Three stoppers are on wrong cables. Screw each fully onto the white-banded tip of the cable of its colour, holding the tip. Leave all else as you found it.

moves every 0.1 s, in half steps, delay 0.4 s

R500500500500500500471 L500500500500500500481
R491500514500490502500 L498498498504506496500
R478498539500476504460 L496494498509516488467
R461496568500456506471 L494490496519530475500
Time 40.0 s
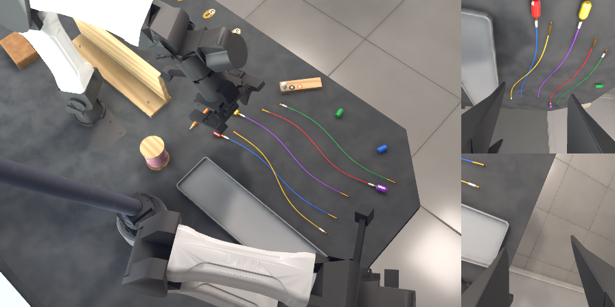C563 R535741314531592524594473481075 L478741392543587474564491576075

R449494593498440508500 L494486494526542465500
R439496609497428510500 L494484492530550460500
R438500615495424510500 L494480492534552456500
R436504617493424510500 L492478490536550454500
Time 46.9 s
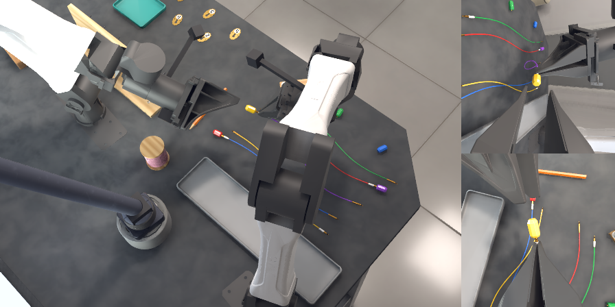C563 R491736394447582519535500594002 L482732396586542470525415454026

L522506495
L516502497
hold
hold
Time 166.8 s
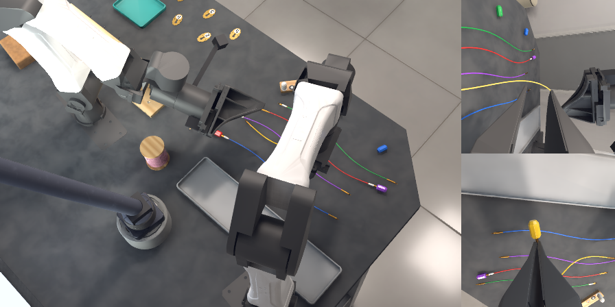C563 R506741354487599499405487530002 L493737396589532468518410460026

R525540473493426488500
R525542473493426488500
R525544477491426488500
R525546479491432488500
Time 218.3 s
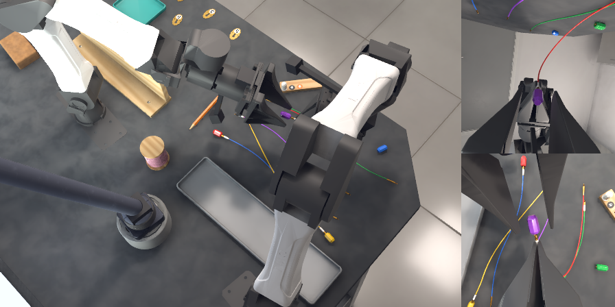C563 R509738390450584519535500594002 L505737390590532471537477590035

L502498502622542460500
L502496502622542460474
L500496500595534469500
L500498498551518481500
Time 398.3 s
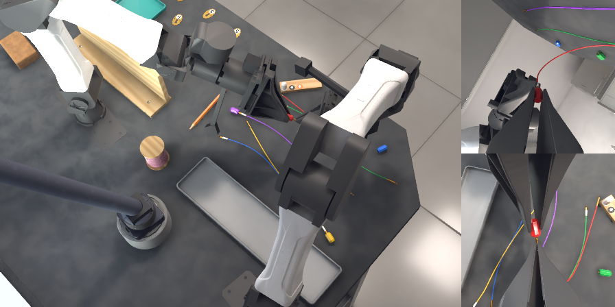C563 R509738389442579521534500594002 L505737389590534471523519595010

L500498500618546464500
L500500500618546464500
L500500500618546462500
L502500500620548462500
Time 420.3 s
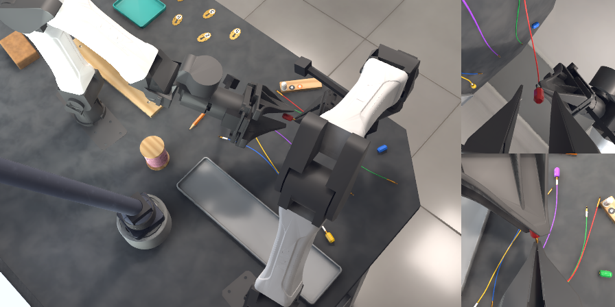C563 R509737389442579521535501594002 L506737389591532473542435563036

L500494498380458536500
L500496498380458536500
L500498500380458536500
L500498500380458536500
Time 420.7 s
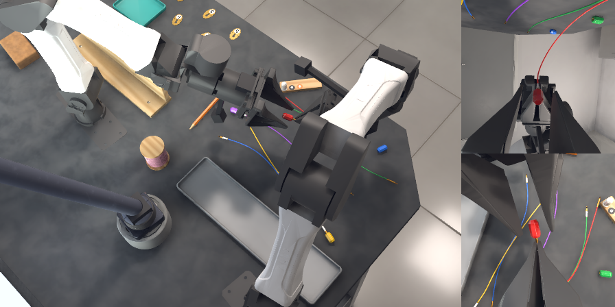C563 R509737389442579521535501594002 L506737389591532473526509596036

L502496500380458536500
L502496502380458536500
L502498502382458534473
L502498502413470524500
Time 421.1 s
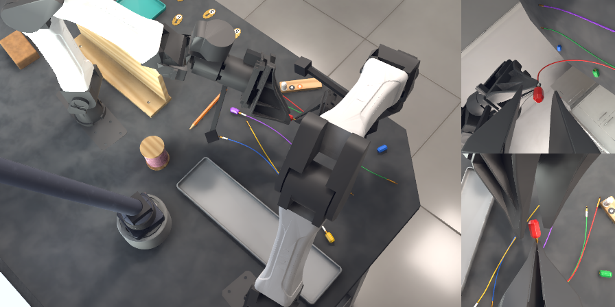C563 R509737389442579521535501594002 L506737389591532473491578562036

L502498502457484512500
L500498500486496503497
L500498502500500498500
L500498498533512488497
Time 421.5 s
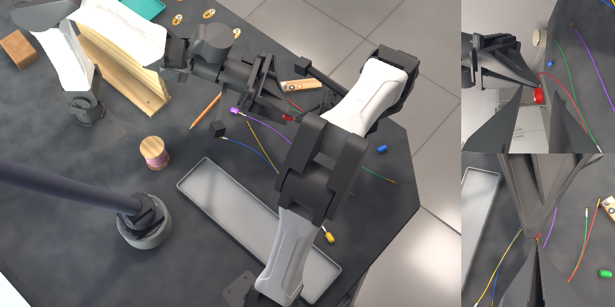C563 R509738389442579521535501594002 L506737389590533473462590481011

L500498496577528476500
L500500496607540469500
L500500498616544464500
L500500500618544464500
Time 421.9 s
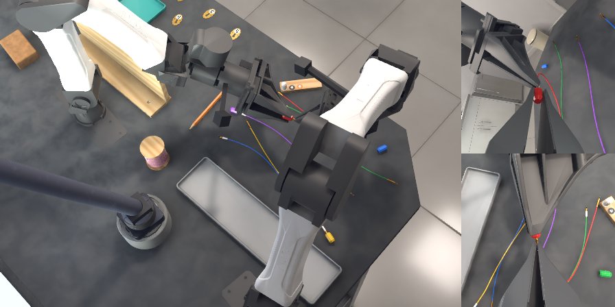C563 R509737389442579521535501594002 L506737389590533473461589478011

R502502500500500498500 L498500500620542462500
L498500500620542464500
L498500500620542464500
L498502500620544464500
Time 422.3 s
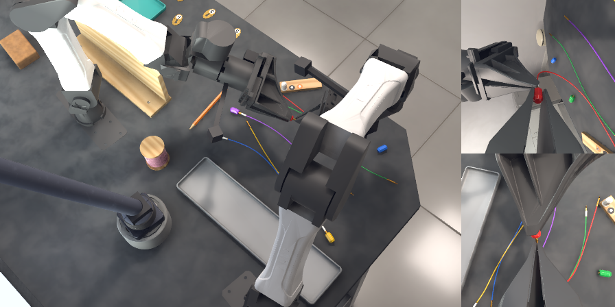C563 R509738389442579521535500594002 L506737389590532472483587547011

L498502500620544464500
L498502500620542464500
L498502502622542464500
L498500502620542464500
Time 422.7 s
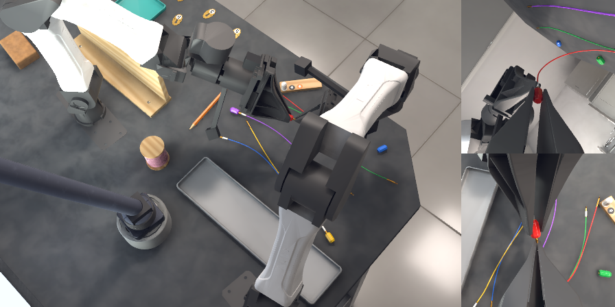C563 R509738389442579521535500594002 L506737389591532473519528594011

L500500500620544466500
L500500502620542466500
L502500502620542464500
L502500502618542464500
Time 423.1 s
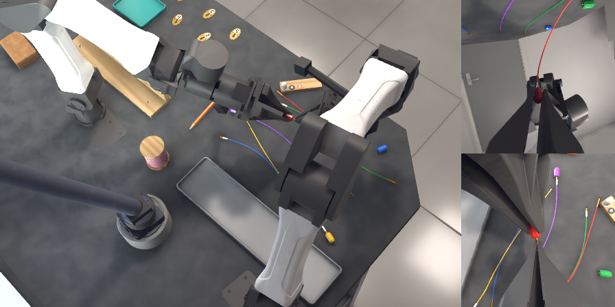C563 R509737389442579521535501594002 L506737389591532473542440569011

L502498502618542464500
L500498500585532474500
L500500498543518486500
hold
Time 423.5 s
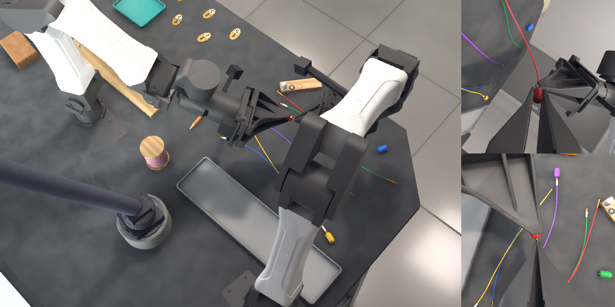C563 R509738389442579521535501594002 L506737390591532473535406504011

hold
L500500498502500500508
hold
L500500500498500500518
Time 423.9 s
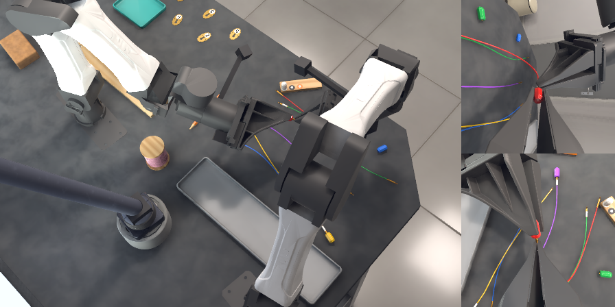C563 R509738389442579521535501594002 L506737390591532472518412456011

L500500500465488512500
L498500498423474524500
L498500498393462531500
L498502498384458536500
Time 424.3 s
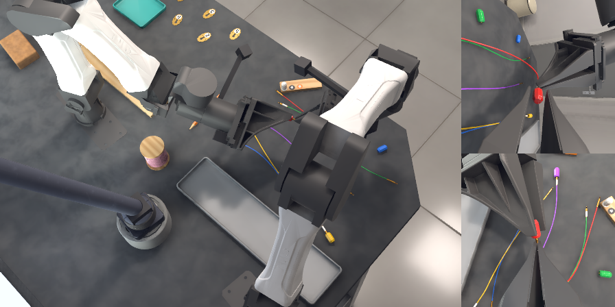C563 R509738389442579521535501594002 L506737390591532473518412456030

L498502498382458536500
L498500496382458536500
L500498496380458536500
L500496496378456536500
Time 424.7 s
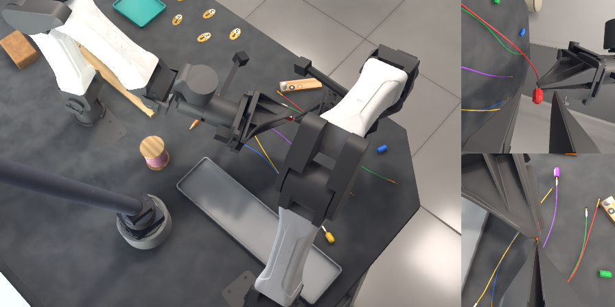C563 R509738389442579521535500594002 L506737390591532472535407507036

L500496496378458536500
L500496496380458536500
L500496496380458536500
L500496498380458536500
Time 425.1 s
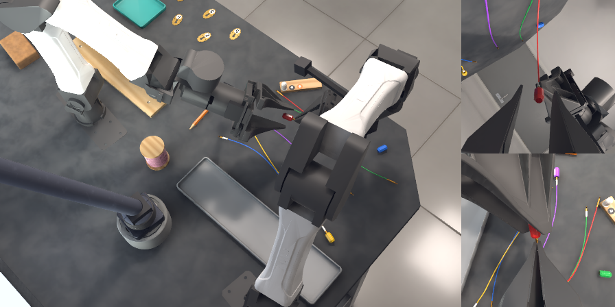C563 R509738389442579521535500594002 L506737389591532473539460583036

L500498498380458536500
L502498500380460536500
L502498500380458536500
L502496500380458536500
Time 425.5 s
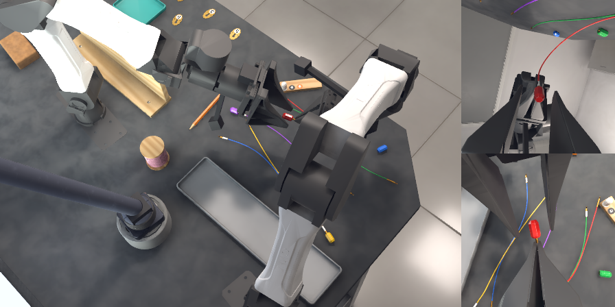C563 R509738389442579521535500594002 L506737389591532473518530594036

L502496502380458536500
L502496502384460534473
L502498502413470524500
hold
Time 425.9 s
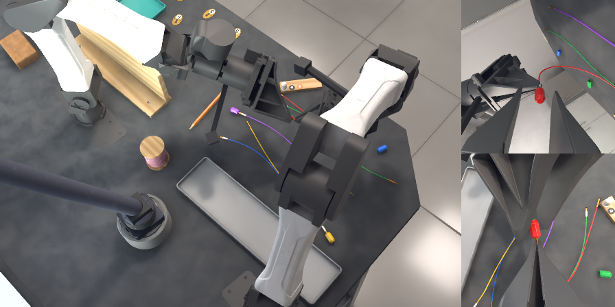C563 R509738389442579521535500594002 L506737389591533473482587545036

R502502498 L502494502486496501497
hold
hold
L500494500502500496500
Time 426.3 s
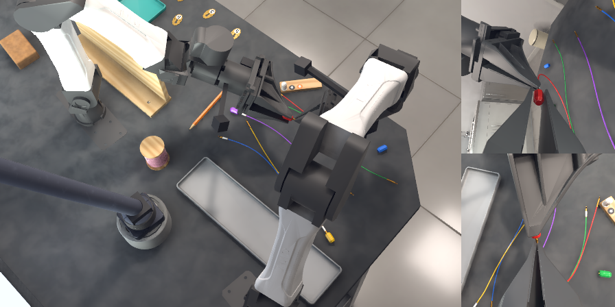C563 R509738390442579521535500594002 L506737389590533473461589479011

L500496498533512486500
L500496498577528474500
L500496498606538467500
L500496498616542464500
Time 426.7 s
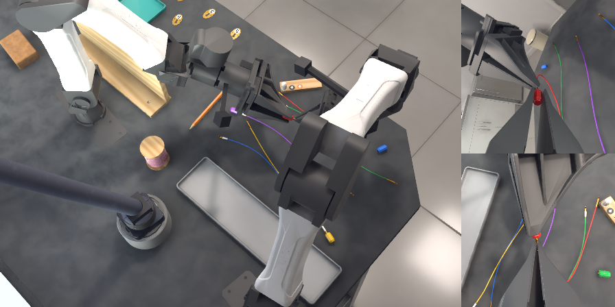C563 R509737390442579521535500594002 L506737389590533472460589477010

L500496500620542462500
L500496500620542462500
L500496500618542462500
L502498500618542464500
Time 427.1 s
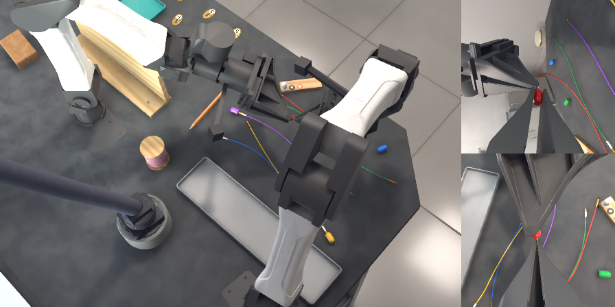C563 R509737390442579521535500594002 L506737389590533472479590538010

L502498500618542464500
L502498500618544462500
L502496502618544462500
L502496502620544462500
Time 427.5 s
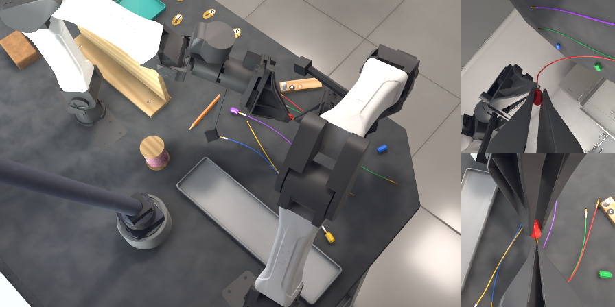C563 R509737389442579521535500594002 L506737389590533473515536592010

L500496502618542462500
L500496500620544462500
L502496500620544464500
L502498502620542464500
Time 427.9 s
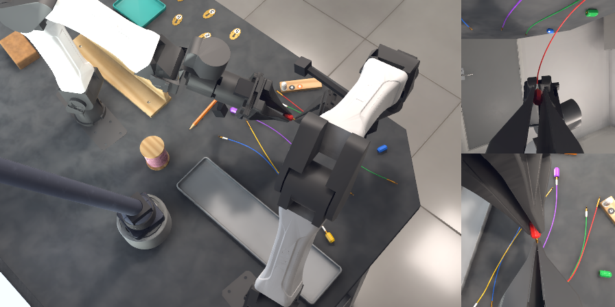C563 R509737389442579521535501594002 L506738389590533473541449575010

L502496500618542464500
L502496500616542464500
L500496498587532474500
L500498496545518486500
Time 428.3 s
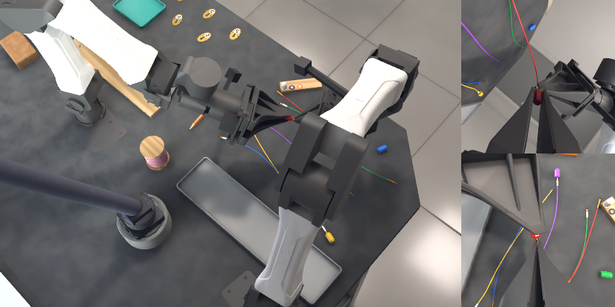C563 R509737389442579521535501594002 L506737390591533473537408514010

hold
hold
hold
hold
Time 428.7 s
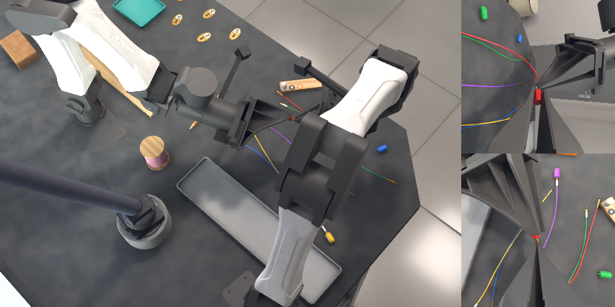C563 R509737389442579521535500594002 L506737390591532473519412457010

hold
hold
hold
hold
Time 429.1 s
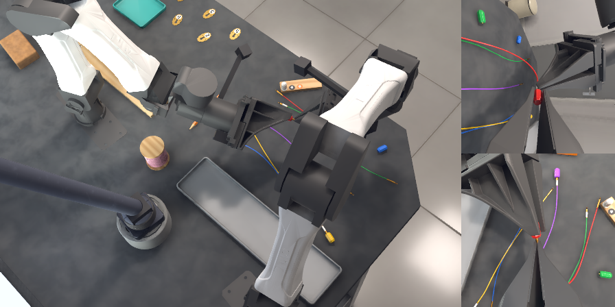C563 R509737389442579521535500594002 L506737390591532473518412456010

hold
hold
hold
hold
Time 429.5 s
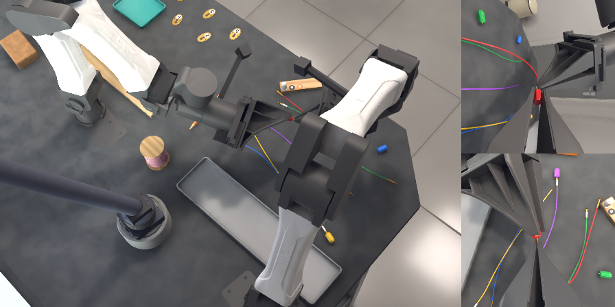C563 R509737389442579521535500594002 L506737390591532473518412456010

hold
hold
hold
hold
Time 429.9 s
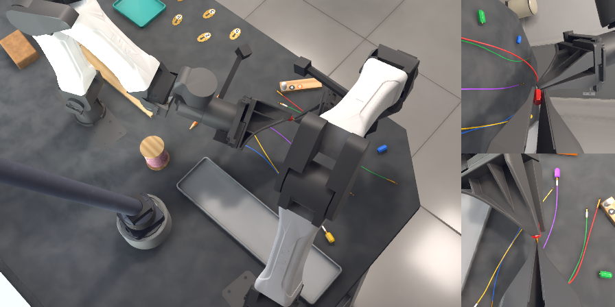C563 R509737389442579521535501594002 L506737390591532473518412456010

L500498498502502498516
hold
hold
L500498496500502500500
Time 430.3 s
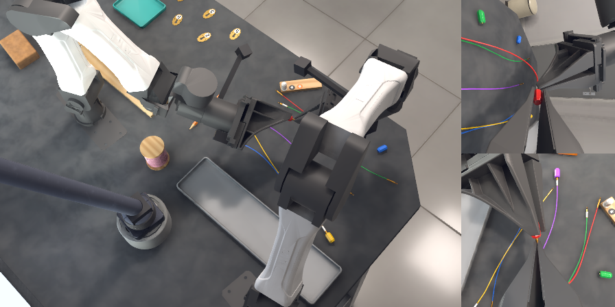C563 R509737389442579521535501594002 L506737390591532473518412456010

L494496498
L476492507
R504502500502496496500 L451486514500502500518
R510500496507486490500 L425488522
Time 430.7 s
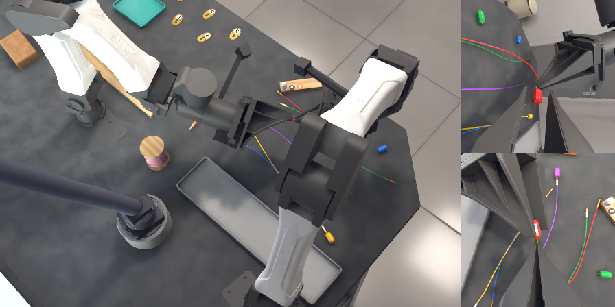C563 R509738389442579521535500594002 L506737390591532473518412455026

R518496491513472483500 L409492529
R523494485519458475500 L413500526
R529494481523448471500 L431504519
R531494478526442467500 L458506510
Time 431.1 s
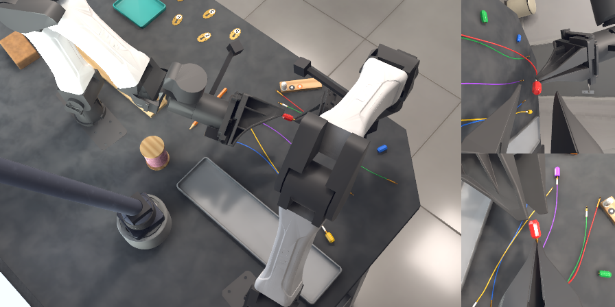C563 R510737389444580520529496596002 L496734393591532472517412456044

R531494478528440465500
R531496478526440465500 L494504502
R531498478524438467500
R529500479520436467500
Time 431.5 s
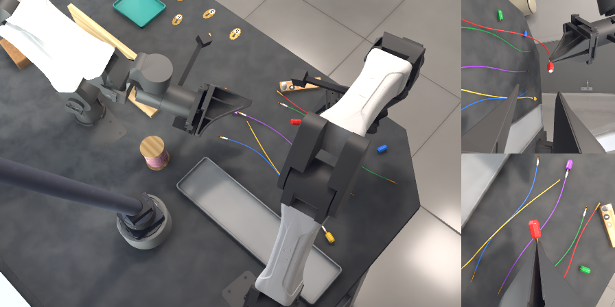C563 R515736386454587517494478597002 L485734396591532472517412455044

R527502477518434467500
R529504477514432469500
R529506479513432471500
R529510481509432474500
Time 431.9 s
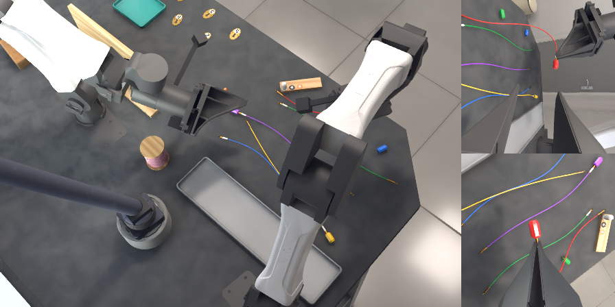C563 R520736382466593515457470585002 L485734396591532472517412455044

R529514481503430476500
R531518478499428478500
R531522478495426480500
R531526476491428482500
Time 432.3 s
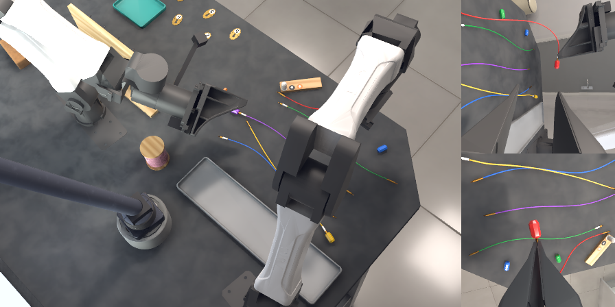C563 R526738378479597510417477551002 L485734396591532472517412455044

R531530476491428484500
R531534476491426484500
R529536479491426484500
R531538478491426484500
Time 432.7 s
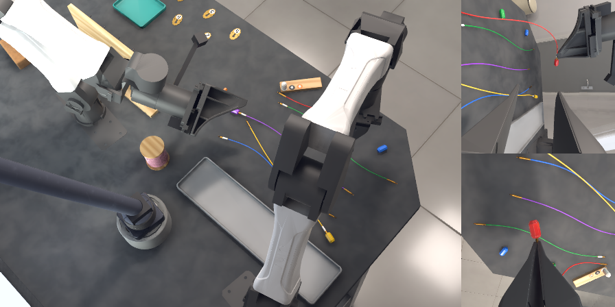C563 R530741374488599500402488513002 L485734396591532472517412455044

R531540478491428486500
R533542478491426486500
R531544480491430486500
R529548483489436487500
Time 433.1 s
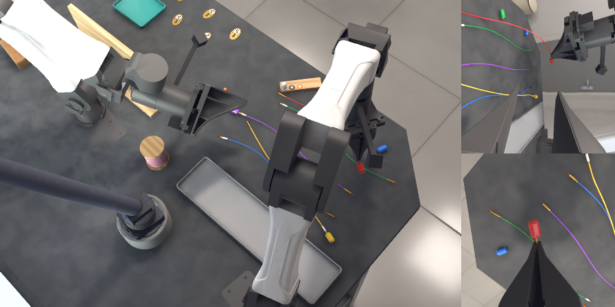C563 R537749369501600490408498461002 L485734396591532472517412455044

R523550485489448489500
R515548489494464492500
R510544494496480496500
R506534498
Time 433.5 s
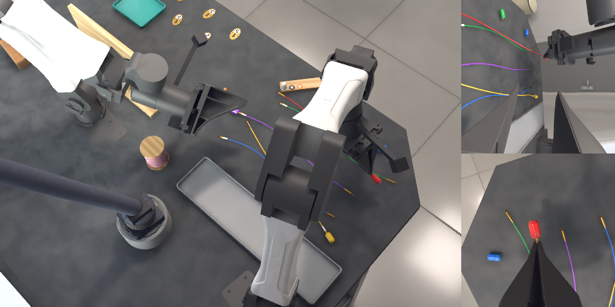C563 R541756366513598488429500429002 L485734396591532472517412455044

R504526500500498498512
R502516500500498498500
hold
hold
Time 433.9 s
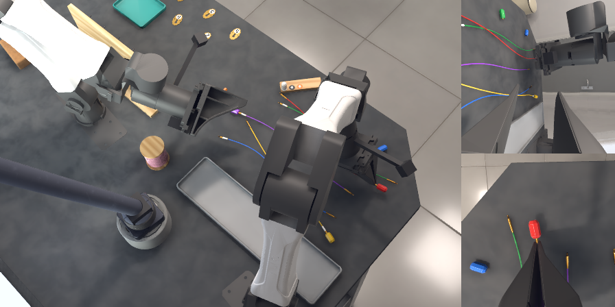C563 R543765365518598487442500419002 L485734396591532472517412455044

hold
hold
hold
hold
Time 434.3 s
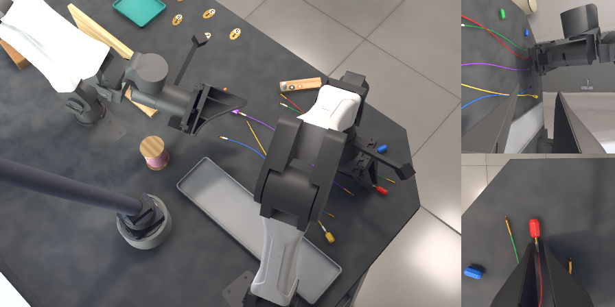C563 R543766365518598487442500419014 L485734396591532472517412455044

R502480498
R502456496498500500511
R496426492
R487410483500500498525
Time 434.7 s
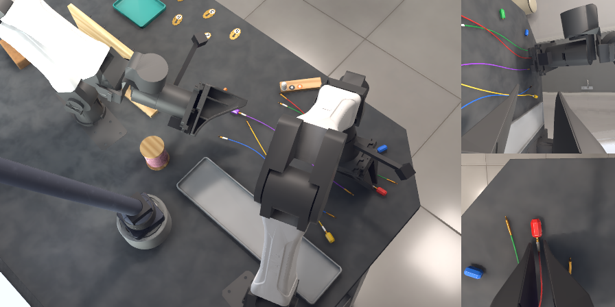C563 R543767365518598487442500419014 L485734396591532472517412455044

R481402471
R476402465500500498531
R476416467
R481436473
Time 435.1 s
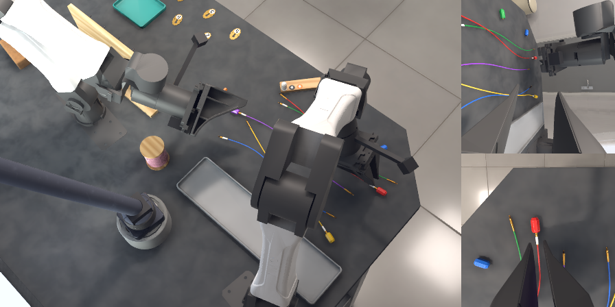C563 R542753362518597487442500419014 L485734396591532472517412455044

R489462483
R496482492
hold
hold
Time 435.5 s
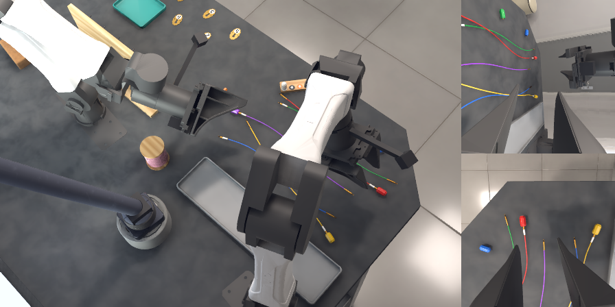C563 R538740357518597487442500418045 L485734396591532472517412455044

hold
hold
hold
hold
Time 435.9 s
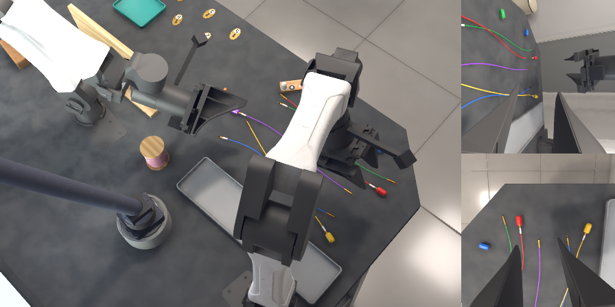C563 R538738356518597487442500418045 L485734396591532472517412455044

hold
hold
hold
hold
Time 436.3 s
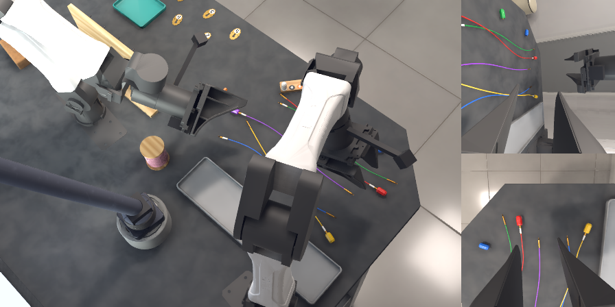C563 R538738356518597487442500418045 L485734396591532472517412455044

hold
hold
hold
hold
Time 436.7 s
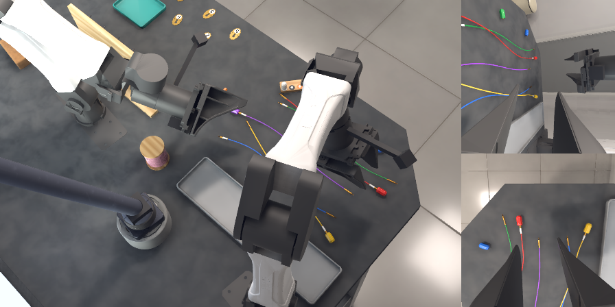C563 R538738357518597487442500418045 L485734396591532472517412455044

hold
hold
hold
hold
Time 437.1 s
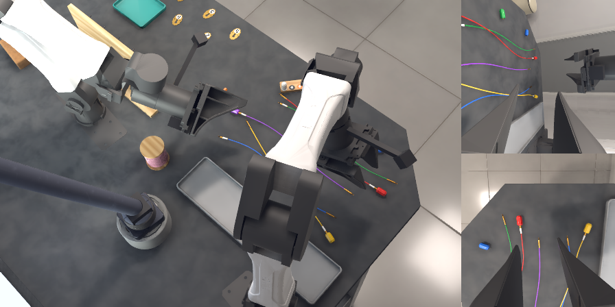C563 R538738357518597487442500418045 L485734396591532472517412455044

hold
hold
hold
hold
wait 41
done
